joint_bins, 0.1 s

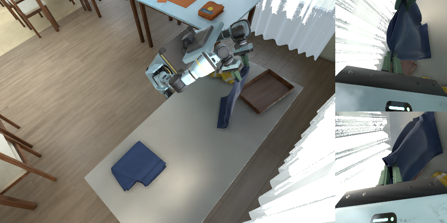R joints 160 16 -79 71 -90 94 136, 602 -61 415, 59 12 -80, -78 -15 -60, 10. L joints 156 23 -72 82 -91 90 -24, 580 62 414, 61 -27 -74, -79 -14 -60, 6. Torso joints 290. Base. Camera 943 -878 1404, -43 32 -84, 72 69 -11

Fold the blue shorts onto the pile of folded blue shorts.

132 125 128 124 125 130 132 15 130 127 130 122 128 127 117 10 128 128 128 128
